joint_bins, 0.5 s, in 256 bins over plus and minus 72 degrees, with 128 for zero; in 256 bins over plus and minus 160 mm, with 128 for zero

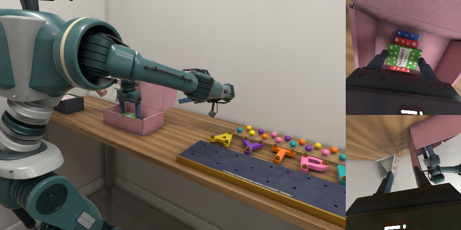R joints 70 40 -79 42 151 -85 86, 576 -229 136, -2 94 -35, -99 2 11, 56. L joints 73 14 -87 92 67 -88 78, 445 -8 53, 11 0 -99, -2 -100 0, 84. Torso joints 401. Base. Camera -376 -691 408, 83 46 -31, 50 -86 7

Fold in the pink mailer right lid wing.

128 128 128 128 128 128 128 130 130 128 130 129 130 126 128 224 128 128 128 128
